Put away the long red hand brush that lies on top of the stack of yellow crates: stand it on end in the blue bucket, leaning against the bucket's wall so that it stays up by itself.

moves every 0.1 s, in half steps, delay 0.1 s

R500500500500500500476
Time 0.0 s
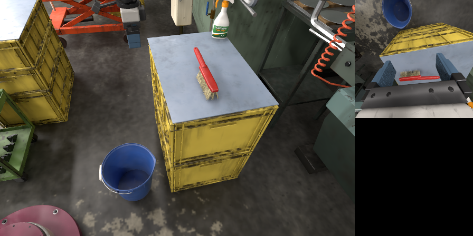C550 R463595415500600500477500597094e380444329

R506504506504502498500
R513510516511506494500
R519516522518512491500
R523516526523516488500
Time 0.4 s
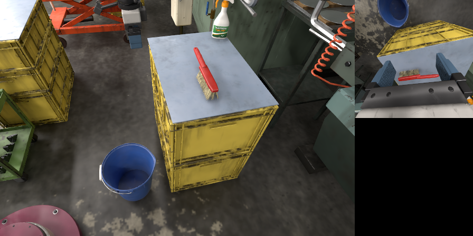C550 R465596417502600503479497598094e381444329

R523518531527518488500
R523518531531518486500
R525520530531520486500
R526518531531522486500
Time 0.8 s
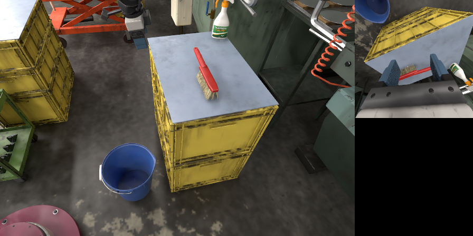C550 R470600423514596524492477597070e382446329

R525518530531522486500
R525516530529522487500
R525516530528522489500
R523516526527522490500
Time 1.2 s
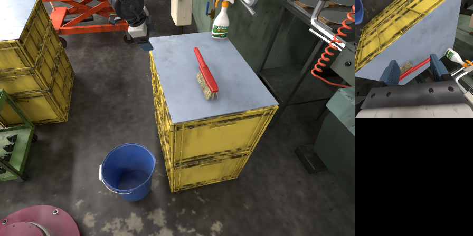C550 R476604430528587540505457590070e384449331

R521514523524520489500
R520512521520518491500
R517512518519518492500
R517512518519518492500
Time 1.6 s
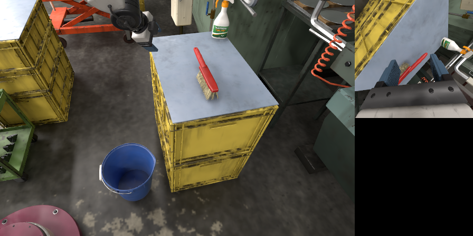C550 R481607435540578549514442580070e382459330

R519512519520520491500
R523514522522524490500
R523516522522526490500
R526518522524528489500
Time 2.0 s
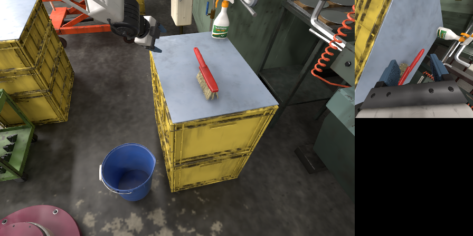C550 R485609439550569552522432570070e376476325

R527518524524530489500
R526518522522530490500
R527516522521532489500
R529518521520532487500e511542533
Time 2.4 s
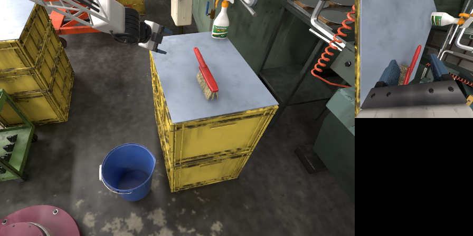C550 R492614444568555549531419550070e373493325

R527520522518532488500e518532542
R527518520518532488500e518534542
R527520517518534488500e517540543
R529520516516534487500e517544545
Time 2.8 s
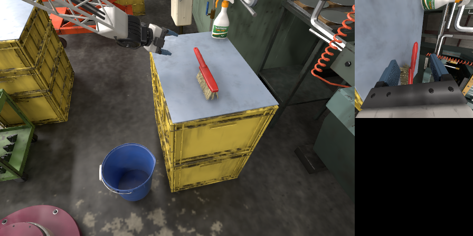C550 R497617448581544539533411533070e376501333

R529520516515534485500
R528520514515534485500
R527520513513534486500
R528518510513532486500
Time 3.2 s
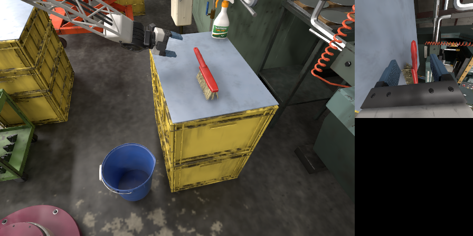C550 R504622451593531519529405512070e381511342

R524518507511528487500
R521516505509524488500
R520512503506518490500
R517512502503510494500
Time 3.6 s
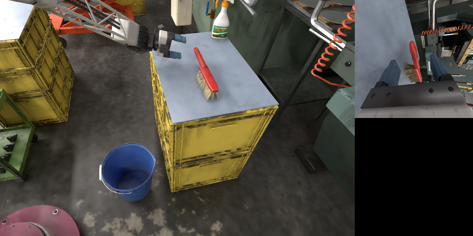C550 R509625453597523504523403500070e385520351

R512508501501504497500
R504504500500502500500
hold
hold
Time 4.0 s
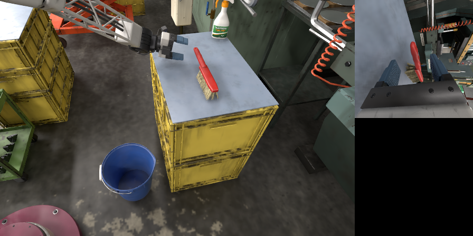C550 R512627453598520499520402497070e387523353

R518502499
R536504499
R547508499
R552508499
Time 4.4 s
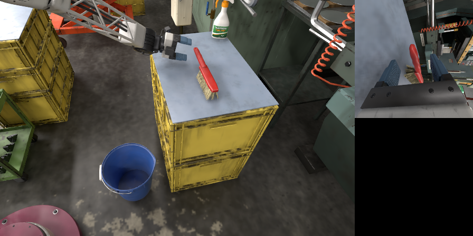C550 R515627453598520499520402497070e389524354

R546510498e525524500
R538506500
R528508501
R521504500
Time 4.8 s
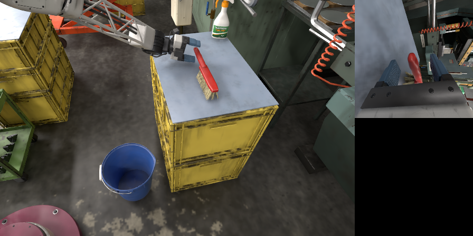C550 R526630453598520499520402498070e394529355

hold
hold
R500500500500498500460
R500500500500498500460
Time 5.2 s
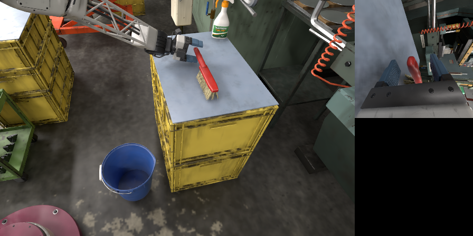C550 R528630453598520499520402497070e396530355

R500500500500500500460
hold
hold
R499502498500500500460
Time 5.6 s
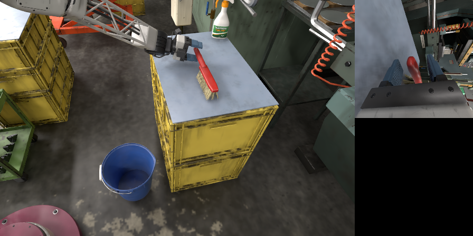C550 R528630453598520500520402498057e396530355

R499502498500500500460
R500500500500500500470
hold
hold
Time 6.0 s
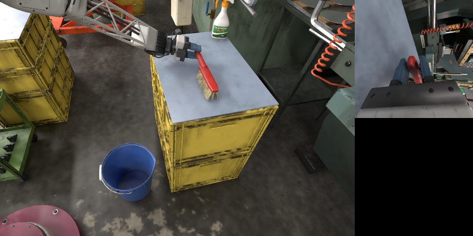C550 R528630453598520500520402498022e396530355

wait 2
R500498500
R499484498
R498466496
R491448491
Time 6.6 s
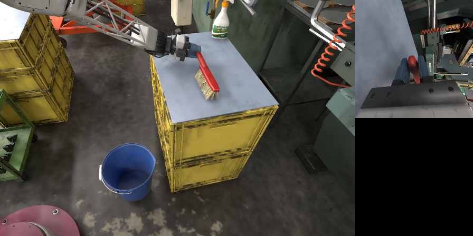C550 R528630452598520500520402497022e396529355

R485440485
R482448483
R482460483
R485472485
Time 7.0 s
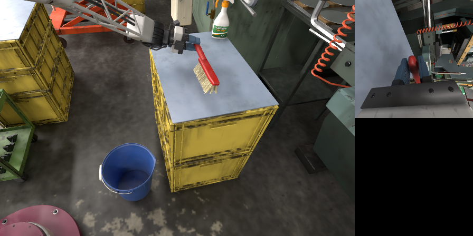C550 R525618450598521500521402497022e392520351

R490480490
R495490496
hold
hold
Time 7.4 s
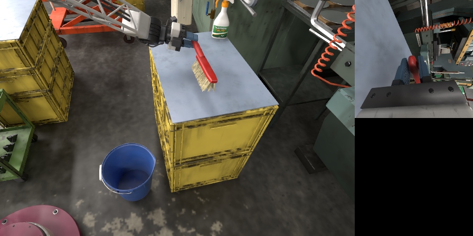C550 R522614447598521500521402497022e390516348

hold
R483496482
R468494461496500497500
R451490442498500496500e471450468
R441488428e475422470
